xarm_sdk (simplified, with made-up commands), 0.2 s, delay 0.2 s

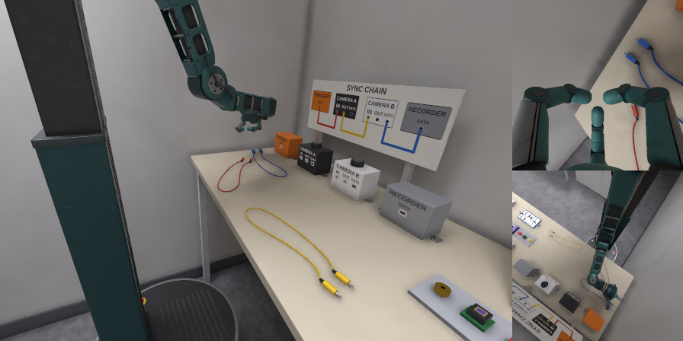R 460 295 140, 6 67 -74, -6 -74 -67, 19, tips 0 -18 136, 15 9 136, -15 9 136. Base. Camera -40 -650 377, 48 79 -38, 86 -50 4
arm.set_servo_cartesian([460.1, 294.6, 139.7, -137.8, 0.1, -4.9])
arm.set_gripper_position(109)
arm.move_thumb(0.0, -18.2, 136.3)
arm.move_index(15.2, 8.8, 136.1)
arm.move_middle(-15.2, 8.8, 136.1)
base.move(0.0, 0.0, 0.0)

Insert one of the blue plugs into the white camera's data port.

arm.set_servo_cartesian([458.0, 294.7, 140.7, -137.8, -0.1, -4.9])
arm.set_gripper_position(110)
arm.move_thumb(0.0, -18.4, 136.4)
arm.move_index(15.5, 8.8, 136.3)
arm.move_middle(-15.5, 8.8, 136.3)
base.move(73.0, 0.9, 1.4)
